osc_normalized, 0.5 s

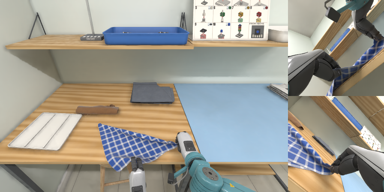R 537 -150 827, 58 0 -81, 81 1 58, 0, tips 13 41 125, 20 50 125, 4 48 125. L 454 29 816, 90 15 -40, -40 -7 -92, 0, tips 15 -42 123, 21 -54 125, 4 -53 124. Base. Head 0 34. Camera 183 0 1316, 83 0 -56, 0 -100 0

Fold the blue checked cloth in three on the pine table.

[0.000, 0.000, 0.000, 0.000, 0.000, 0.000, 1.00, 0.000, 0.000, 0.000, 0.000, 0.000, 0.000, 0.000, 0.000, 0.000, 0.041, 0.005, 0.056, -0.031, 0.128, -0.018, 1.00, 0.000, 0.000, 0.000, 0.000, 0.000, 0.000, 0.000, 0.000, 0.000, 0.000, 0.000, 0.000, 0.000, 0.000]
